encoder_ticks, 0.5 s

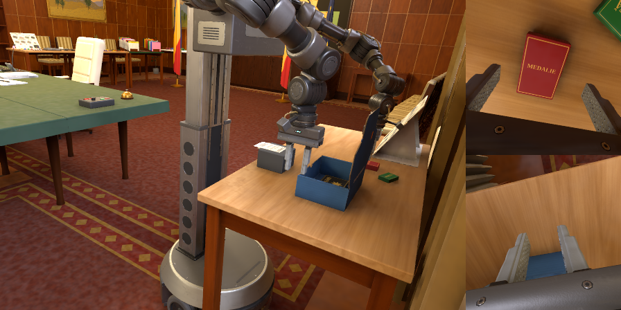R joints 85 35 -119 107 -60 -14 64, 449 -264 152, 0 0 -100, -100 -10 0, 35. L joints 66 38 -102 79 -60 -13 137, 504 329 62, 0 0 -100, 13 -99 0, 101. Torso joints 896. Base. Camera 781 -1012 469, -55 76 -35, 79 61 7
3010,2450,694,3268,1363,1893,2774,35,2800,2476,883,2943,1369,1896,3606,101,896,0,0,2048

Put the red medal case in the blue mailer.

3010,2450,694,3268,1363,1893,2774,35,2749,2443,878,2853,1424,1904,3557,82,896,0,0,2048
